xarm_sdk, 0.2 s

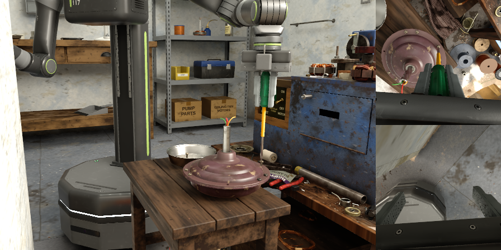R 424 -234 624, 0 0 -100, 0 -100 0, 110. L 401 686 664, 0 0 -100, 0 100 0, 20. Camera 1217 816 778, -91 -36 -21, -37 93 0
right.set_servo_cartesian([424.4, -234.3, 624.0, 179.9, 0.1, 0.0])
right.set_gripper_position(850)
left.set_servo_cartesian([401.4, 685.9, 664.4, -179.9, 0.0, 179.8])
left.set_gripper_position(158)

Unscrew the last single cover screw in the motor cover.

right.set_servo_cartesian([424.3, -234.3, 624.0, 179.8, 0.1, 0.0])
left.set_servo_cartesian([401.3, 685.9, 664.1, -180.1, -0.2, 150.2])
left.set_gripper_position(0)
